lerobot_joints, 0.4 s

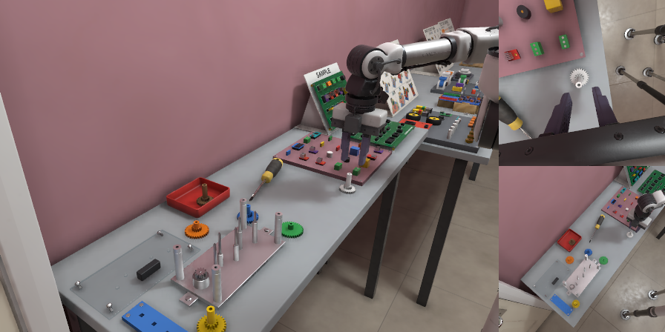R joints 69 101 -85 142 -79 85 -36, 538 14 893, 0 0 -100, -95 -33 0, 32. Torso joints 591. Base. Camera 12 692 1275, 73 -52 -44, -58 -82 1
{"j1.pos": 69.2, "j2.pos": 101.1, "j3.pos": -84.6, "j4.pos": 141.8, "j5.pos": -78.8, "j6.pos": 84.7, "j7.pos": -36.5, "grip.pos": 29, "t1.pos": 590.9, "forward.pos": 0.0, "left.pos": 0.0, "turn_left.pos": 0.0}

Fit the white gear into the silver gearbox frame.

{"j1.pos": 69.1, "j2.pos": 100.1, "j3.pos": -87.8, "j4.pos": 142.3, "j5.pos": -82.0, "j6.pos": 83.4, "j7.pos": -36.1, "grip.pos": 29, "t1.pos": 591.0, "forward.pos": 0.0, "left.pos": 0.0, "turn_left.pos": 0.0}
